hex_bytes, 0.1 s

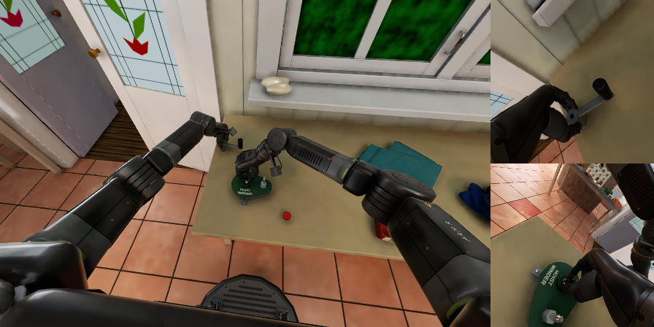R 3 609 408, 0 100 0, -100 0 6, 3, tips 15 34 124, 16 58 125, 7 45 62, -10 42 56, -22 42 51. L -101 640 615, 0 100 0, -29 0 -96, 24, tips 15 -27 124, 23 -65 125, 7 -66 125, -10 -43 56, -22 -42 51. Base. Head 7 51. Camera 679, 0 79 62, 100 0 0

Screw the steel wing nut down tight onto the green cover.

7FE80881D800800800FFF800800800800800800800800800800800800800800800800800800800800800E8F800800800800800800800800800800800800800800800800800800800800
